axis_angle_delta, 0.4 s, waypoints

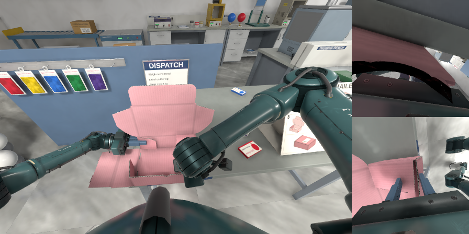R 321 -77 897, 36 -10 -93, -93 -5 -36, 46. L 478 91 857, -6 -100 -5, 100 -6 -4, 7. Base. Head -6 42. Camera 112 -9 1318, 74 -8 -67, -11 -99 0

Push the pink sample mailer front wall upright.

right position: 0.4 -0.4 -1.8; rotation: 0.24 0.91 0.33 15.4; gripper: 8.6
left position: 0.0 0.1 -0.4; rotation: 0.97 -0.19 0.14 0.6; gripper: 0.4
base: 0.0 0.0 0.0
